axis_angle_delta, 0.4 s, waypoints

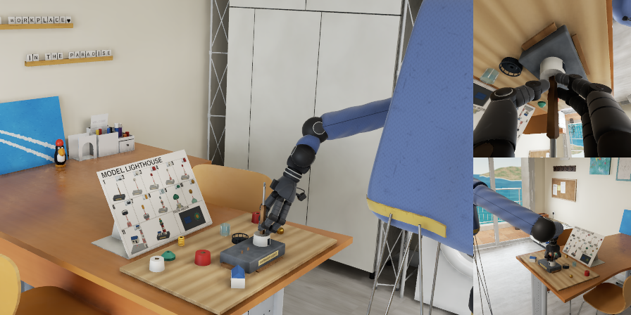R 704 -170 115, 21 43 -88, -87 49 2, 8, tips 0 -16 173, 15 14 175, -15 15 175. Base. Camera -432 1226 834, 65 -71 -26, -73 -68 4

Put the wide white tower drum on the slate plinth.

position: -0.2 0.2 0.0; rotation: -0.21 -0.92 0.33 0.4; gripper: 0.3; thumb: 0.0 0.2 0.0; index: 0.0 -0.1 0.1; middle: 0.0 -0.1 0.0
base: 0.0 0.0 0.0
